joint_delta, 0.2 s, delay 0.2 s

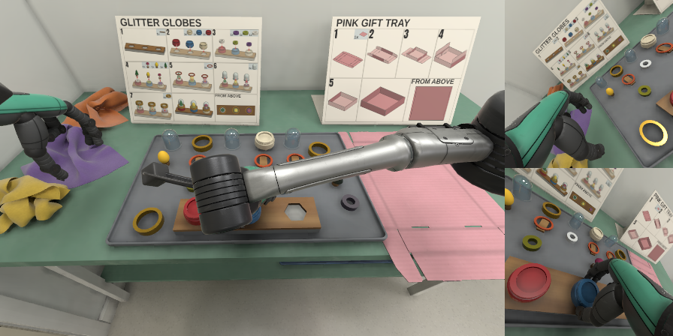R joints 99 20 -95 124 -128 107 -62, 407 10 51, 0 -2 -100, 95 -31 1, 48, tips 15 15 124, 24 78 125, 6 78 125, -10 42 56, -22 42 51. L joints 117 94 -89 134 79 -71 36, 442 300 165, 0 0 -100, -99 11 0, 68, tips 15 -5 124, 24 -89 126, 6 -88 126, -10 -41 66, -22 -39 60. Torso joints 174. Base. Head 0 35. Camera 180 0 416, 68 0 -74, 0 -100 0

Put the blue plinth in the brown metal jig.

R503499490499500491506485t501518497i499491499m500490498r500500500l500500500 L498499498499498502500501t500500500i500500500m500500500r500500499l500500500 T501 B500500500 E499500
